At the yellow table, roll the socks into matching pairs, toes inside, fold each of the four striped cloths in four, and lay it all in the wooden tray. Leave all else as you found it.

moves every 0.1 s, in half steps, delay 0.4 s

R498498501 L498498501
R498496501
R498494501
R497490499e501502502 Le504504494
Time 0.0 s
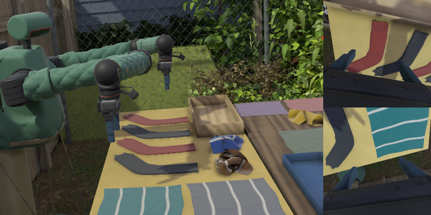C516 R448620603500600500495500400110e464578726 L497625791500600500495500400110e453588908

R497484499e501496502 Le504500494
R496480500e503492501 Le504498494
R496480501e503494501
R498478501e501488502 Le505496496
R498474501e501484502 Le505496496
R498466501e501480502 L497498499e505492496
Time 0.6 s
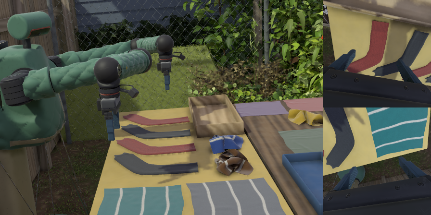C516 R448618603500600500495500400110e464577726 L497625792500600500495500400110e453587909

R497464499e501478502 Le505490496
R497464499e501478502 Le503492497
R498460501e501474502 Le503492497
R498458501e501474502 L498498501e505490496
R498458501e503474501 Le504490494
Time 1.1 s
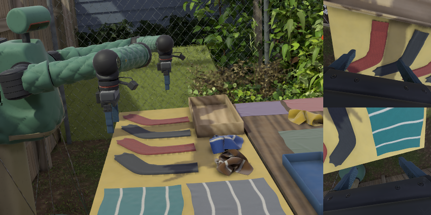C516 R448612603500600500495500400110e464570726 L497625791500600500495500400110e453584909

R497458499e503470501 Le502488495
R497456499e503466501 Le502484495
R496452501e501464502 Le502482495
R496454501e501468504 Le502486495
R498452501e501466502 Le504486494
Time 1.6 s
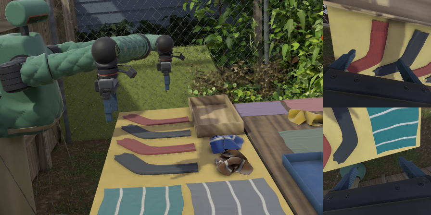C516 R448602603500600500495500400110e464561726 L497625791500600500495500400110e453579909

R497456499e503470501 Le504486492
R497458499e503470501 Le504488492
R498454501e501464502 Le502484493
R498454501e501466504 Le502484493
R496454501e501468502 Le502484493
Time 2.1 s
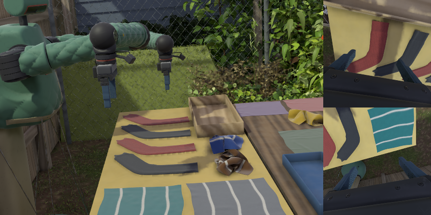C516 R448590603500600500495500400110e464550726 L497625792500600500495500400110e453573910

R497456499e501470502 Le501484491
R497456499e501468502 Le501486491
R497456499e503468501 Le503484490
R496458501e501468504 Le503482490
R496458501e501470504 Le503484490
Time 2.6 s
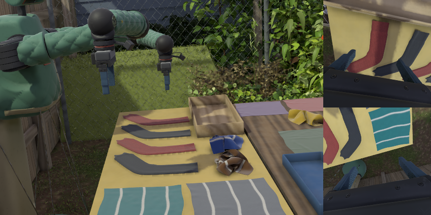C516 R448579603500600500495500400110e464539726 L497625792500600500495500400110e453568910

R498460501e501472504 Le503486490
R497462499e503474501 L498496501e503486490
R497466499e503476501 Le503484490
R497470499e503480503 Le503488490
R498472501e501482504 Le503490490
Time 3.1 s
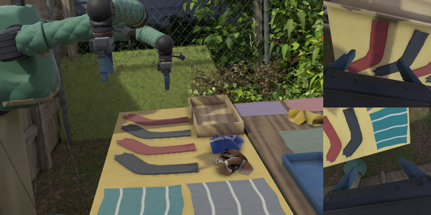C516 R448570603500600500495500400110e464528726 L497625791500600500495500400110e452562910

R496476501e501486504 Le503494490
R496478501e501492504 L496496501
R497480499e501494504
R497486499
R497490499
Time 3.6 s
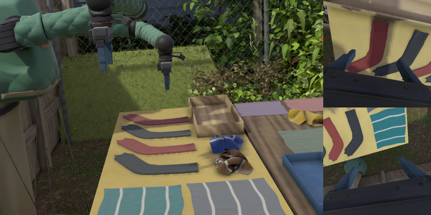C516 R448562603500600500495500400110e464519726 L497625791500600500495500400110e452557909

Re501508502 Le505502490
hold
R496496501
hold
hold
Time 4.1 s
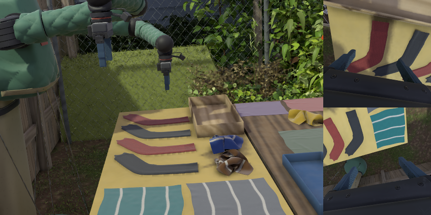C516 R448558603500600500495500400110e464516726 L497625792500600500495500400110e452556909

L482504509500494500460
L465512520500486500460
L446522533500480500460
L434528540500476500460
L427534544500472500461
L425532545500472500500e465520543
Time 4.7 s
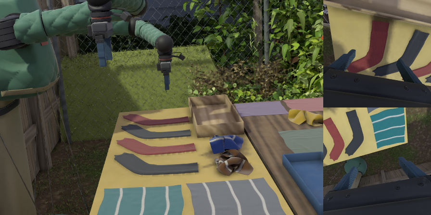C516 R448558603500600500495500400110e464516726 L496625792500600500495500400110e451555910

L429530544500472500500
L429532544500472500500
L426534542500472500500
L426532542500472500500
L428530542500472500500e459518539
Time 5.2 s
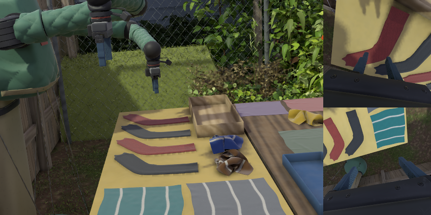C516 R448558603500600500495500400110e464516726 L479634802500600500519500402046e443560921

L426532542500472500500e458516537
L428532542501474502500
L430532541501474502500
L443524532500478500500
L459516522500484500500
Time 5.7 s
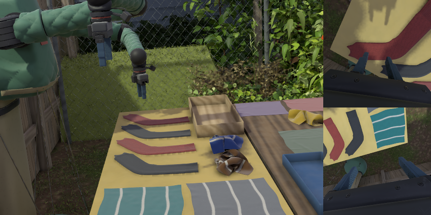C516 R448558603500600500495500400110e464515726 L462642812500600500541500409046e430566934

L478506510
hold
hold
hold
hold
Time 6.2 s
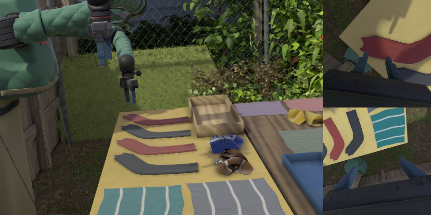C516 R448558603500600500495500400110e464516726 L446650822500600500560499420046e419569943

hold
L495494498
hold
hold
hold
hold
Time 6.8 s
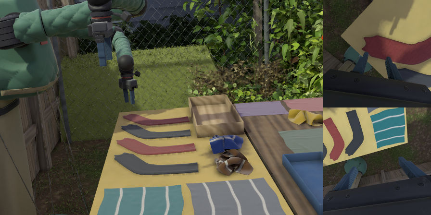C516 R448558603500600500495500400110e464516726 L444650823500600500562500421046e418570943

R497498497
R494496496
R493494492498500501500e503516501
R490494491496500501500e504526499
R488494490496498501500e504524499
R487492488496498501500e503522497 L499498498
R486490486495498504500e503524497
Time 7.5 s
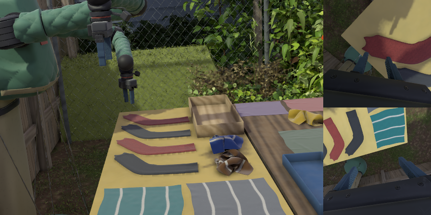C516 R448557603500600500495500400110e464515726 L444650823500600500562500421046e418570943

R484488487495500504500e504532492
R482486485495498504500e504532494
R479484484493498505500e504534492
R479482482491498505500e503536490
R479480482491498505500e503538490
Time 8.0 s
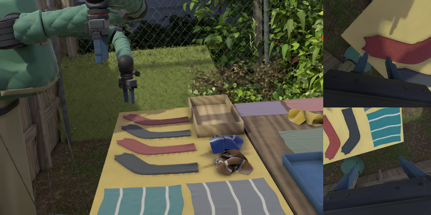C516 R445555600497600495496495400110e465519724 L444650823500600500562500421046e418570943

R479480482491496505500e503542490
R479476482489496506500e502546489
R479474482488496509500e505550492
R477472483488496509500e502548489
R477470485488494509500e500550487
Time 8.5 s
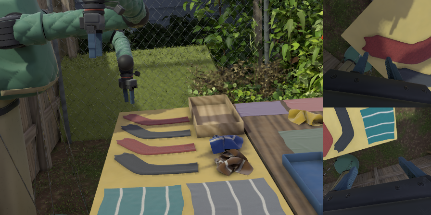C516 R441551597493599488499488401110e465526722 L444650823500600500562500421046e418570943

R477468485486494509500e499562485
R481462488485494512500e498558488
R481464490485494512500e496562484
R485460493486492514500e495560487 Le508496493
R485462495486492514500e493566488
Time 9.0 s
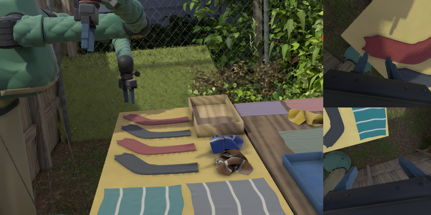C516 R436544593487597478504478403110e466537718 L444650823500600500562500421046e418570943

R489460498484492514500e491566486
R492460501485490516500e489572487
R496456506484488519500e487570481
R499456509484488519500e485572482
R505458513484488519500e482576481
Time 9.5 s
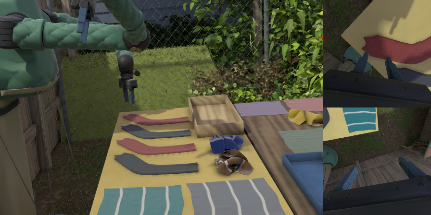C516 R432534591478590463514466407110e465551713 L444650823500600500562500421046e419569943

R511458517482488521500e479576484
R513460523483486523500e476580488
R519462529483484523500e473578484
R523466534483484523500e470578483
R529470538482484526500e467584485
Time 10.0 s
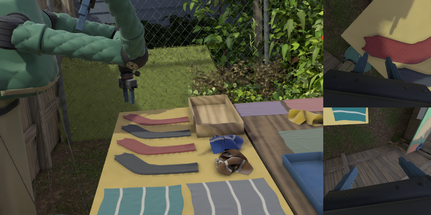C516 R433523594468579448530456415110e462568708 L444650823500600500562500421046e419569943

R536474546483484530500e464582483
R540482551483484530500e461580482
R544488554484482532500e457582482
R548496559484482532500e453580483
R552504566485480533500e449578483
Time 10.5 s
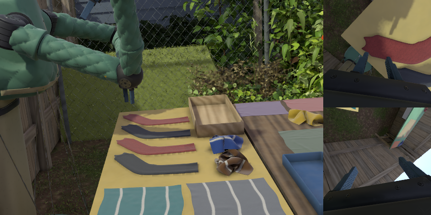C516 R440514604461561431552452429110e455587703 L444650823500600500562500421046e419569943

R554514572483480536500e444580482
R554524578484480538500e442578483
R556534582484480538500e440576482
R557544585485480540500e436574483
R554556587487480541500e434570482
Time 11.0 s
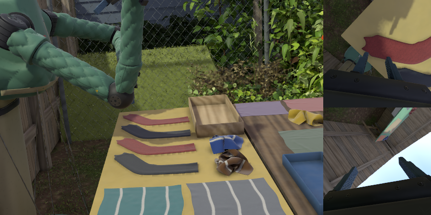C516 R452512619460539417573460445110e444607697 L444650823500600500562500421046e419569943

R552568594488478543500e429568481
R560580597485476546500e428564478
R594578582481476546500e442540458
R600540552467478521500e465508434
R570496534454478485500e475492426
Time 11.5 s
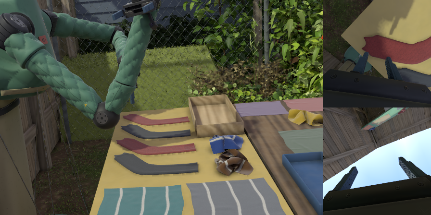C516 R468524644468511406593487467110e427627692 L444650823500600500562500421046e419569943

R533474532447474462500e472492431
R519472540447468456500e469492435
R517476547450462457500e467492433
R519486551451456460500e467490435
R522494554454452464500e467490435
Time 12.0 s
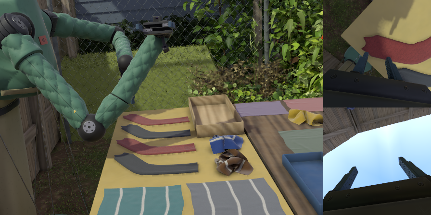C516 R487536661485481403599499485110e414635678 L444650823500600500562500421046e419569943

R522504558456448467500e466486436
R524512566458444473500e467484440
R529520583458434479500e468482442
R534530603459426487500e471480445
R536544619460420496500e474476446
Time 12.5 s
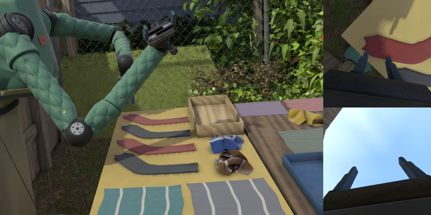C516 R493532675504443418589464529110e404633660 L444650823500600500562500421046e419569943

R530562621465420502500
R523580619467418510500
R515596614473418519500
R506614615474420529500
R510616624466436534500
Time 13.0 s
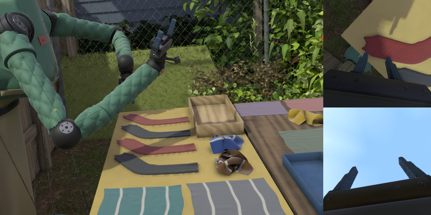C516 R502542703535415460541476588110e395629645 L444650823500600500562500421046e419569943

R527588635447468530500
R543552640430494517500
R545538639421504506500
R539540635418506496500
R528542628418504492500
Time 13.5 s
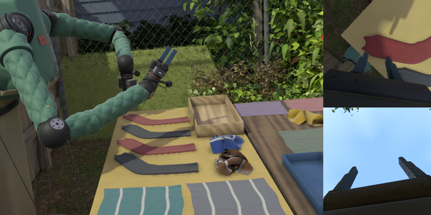C516 R506570735562424516480504598110e388622632 L444650823500600500562500421046e419569943

R522546622419500488500e566472529
R515550614419496483500e568466528
R509554605420494481500e566466529
R503558599421490478500e564464529
R496556587426486474500e564458528
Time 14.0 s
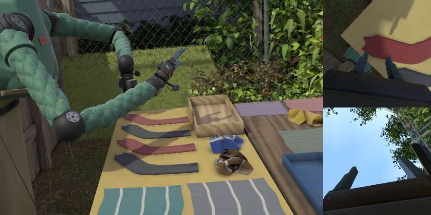C516 R515584770564451559484566573110e400619638 L444650823500600500562500421046e419569943

R492556577428484471500e565452527
R491560567428482471500e565450527
R490558555433478474500e562448524
R487558545434476471500e562446524
R485556535438472470500e557452528
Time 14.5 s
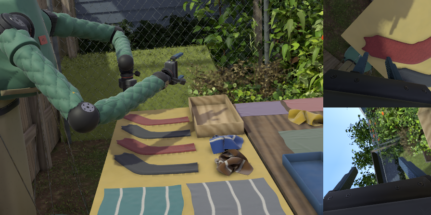C516 R516601796552489585500599513110e413614646 L444650823500600500562500421046e419569943

R484554525441470473500e549460529
R485552518442468475500e548460531
R485550510446468475500e544466533
R484546504449466476500e540468532
R487542494449466478500e538468533
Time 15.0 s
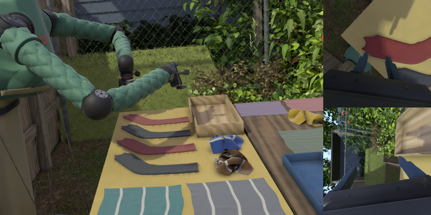C516 R514617809536529589530586460110e426604652 L444650823500600500562500421046e419569943

R490536489452466479500e538466533
R490534485454464481500e535468532
R490530480456464484500e533470532
R492524477459466487500e531472533
R493518475462466489500e529474532
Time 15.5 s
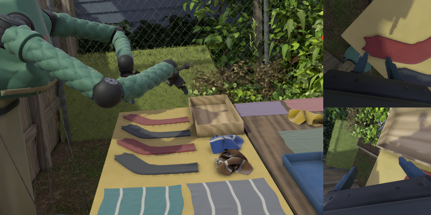C516 R511630810521562575562551440110e436595658 L444650823500600500562500421046e419569943

R493516470462466489500e526474531
R495512470464468490500e526474529
R496508472467470493500e524476530
R495506470470472494500e523476528
R497500469471472496500e520478527
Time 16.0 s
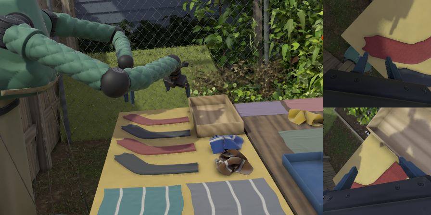C516 R510638805511584553585520451110e443586664 L444650823500600500562500421046e419569943

R498500471473474497500e519482527
R498496473476476498500e519480527
R498496473478478499500e515484524
R498494473478480499500e515484522
R499494475481482501500e513490523
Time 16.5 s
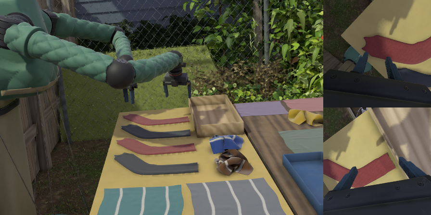C516 R510640797505595530596503473110e448579668 L444650823500600500562500421046e419569943

R500492477483484500500
R499492481485486501500
R498490484487486500500
R497494486490490502500
R497494486490492502500
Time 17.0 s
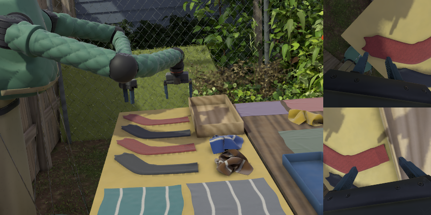C516 R510640791502599514599499490110e451574671 L444650823500600500562500421046e419569943

R498492490492492501500
R499492492496494500500e506502515
Re502510512
R498498494498500501500
hold
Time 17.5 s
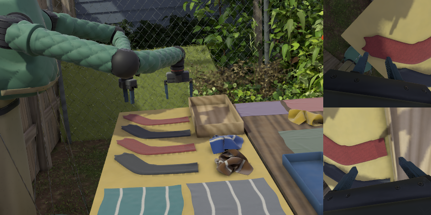C516 R510639787500600502600500502110e453570673 L444650823500600500562500421046e419569943

hold
hold
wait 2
R497494497
hold
R497494497
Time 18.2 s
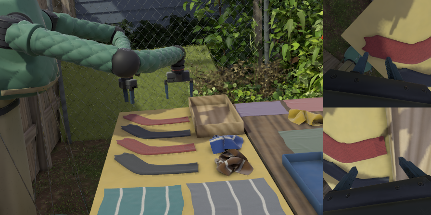C516 R510639786500600500600500503110e453570674 L444650823500600500562500421046e419569943

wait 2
R496508506500500500460 L497502499
R494522513500498500460 L496508501
R492538520499498498460 L497516503
R495546521 L498520505
R494550519 L497524503
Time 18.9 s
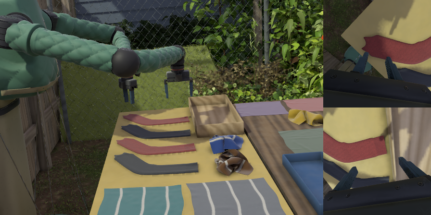C516 R510638786500600500600500503110e453569673 L444650823500600500562500421046e419569943

R494552513502500499460 L497526503
R497552503502500499476 L496530501
R498554501 L496532501
R498554501e498528522 L496536501
R498552501e498524522 L498534501
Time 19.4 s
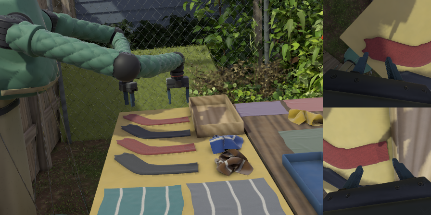C516 R509647791500600499600500504079e453575679 L444654824500600500562500421046e418571943

R497542499 L498528501
R497528499 L496522501
R499512498
L497502499
hold
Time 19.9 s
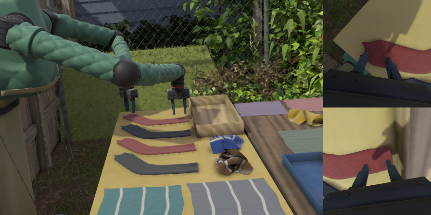C516 R509663792500600500600500504046e452582681 L444664825500600500562500421046e417575943

R497496497
hold
R497500499 L499498498
R497502499 L499500498
R497504499 L497502499
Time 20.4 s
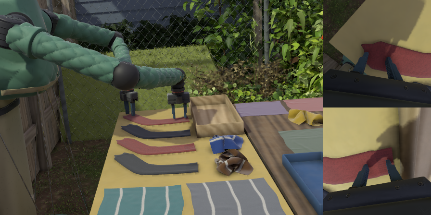C516 R509668792500600500600500504046e451584682 L443668825500600500562500421046e416577942

R499504498 L497502499
R497504499 L497502497
R497502499 L497504497
R497502499 L497504499
R499504498 L497502499
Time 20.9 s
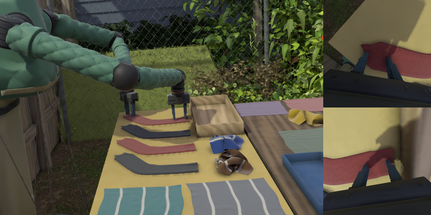C516 R509668792500600500600500504046e451585682 L444668825500600500562500421046e416577942

R499504498 L497502499
R497504497 L497502499
L499502498
R499504498
hold
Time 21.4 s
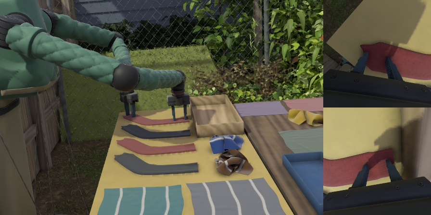C516 R509670792500600500600500504046e451585683 L443670825500600500562500421046e416578942

hold
R499504498500500500490 L497500499502498499490
R499504498500500500490 L497500499502498499490
R497504497500500500490 L499502498500500500490
R497502497500500500490 L497502499500500500490
R497502497500500500490 L497502499500500500490
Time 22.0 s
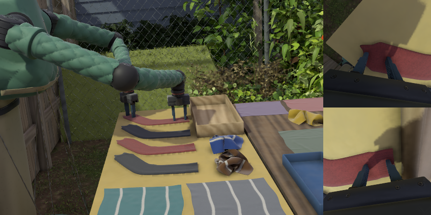C516 R509670792500600500600500504046e451586683 L443670825500600500562500421046e416578942

R497502499499500498490 L497502499500500500490
R497502499499502498490 L498502501502500499490
R499504496500500500491 L498502501502500499490
R499502496500500500491 L497502499500500500490
L497502499500500500490
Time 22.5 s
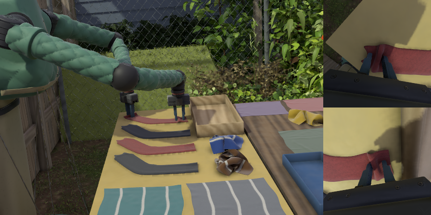C516 R509670792500600500600500504027e451586683 L444670825500600500562500422027e416578942

R499504498500500500495 L497502499501500502491
L497504499503500501492
R499502496
L496502500500500500495
hold
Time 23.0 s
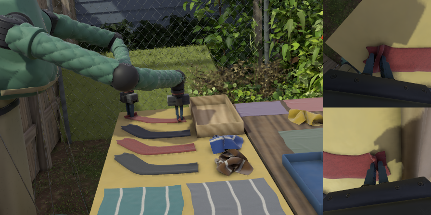C516 R509670792501600500600499504008e451586683 L444670825501600500562499422016e416578942

hold
hold
hold
hold
hold
